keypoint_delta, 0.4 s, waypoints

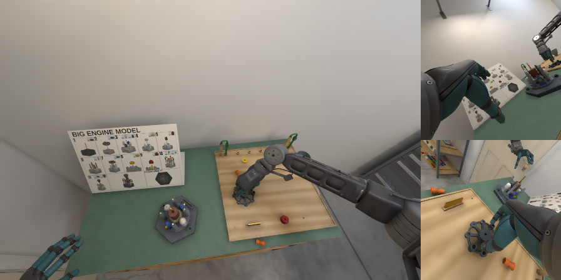R 150 668 251, -1 100 0, -89 -1 -46, 36, tips 15 12 125, 15 82 126, 7 43 74, -10 40 66. L -390 571 16, 34 64 68, -27 76 -58, 96, tips 15 12 123, 21 -106 124, 4 -106 125, -13 -107 122. Base. Camera 721, 0 78 62, 100 0 0

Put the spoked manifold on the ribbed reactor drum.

R499516500498500496509501503t500505500i500495500m500500499r500500500 L500500500 B500500500
